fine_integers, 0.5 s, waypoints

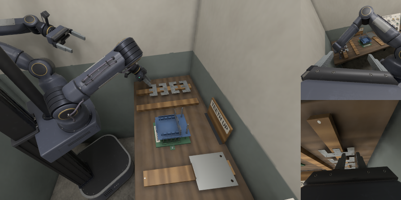R 571 -120 905, 44 -34 -83, 61 79 0, 32. L 264 62 1241, 53 -74 -42, -84 -52 -14, 110. Base. Camera 95 -754 1508, 42 57 -70, 75 -66 -8
57140,-12039,90519,8301,24393,-2553,3186,26356,6171,124091,20033,-12267,13752,11000,0,0,0

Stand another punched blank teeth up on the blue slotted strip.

57436,-12273,87484,8291,24394,-2551,3186,26362,6164,124092,20026,-12277,13773,11000,-1,-13,-2
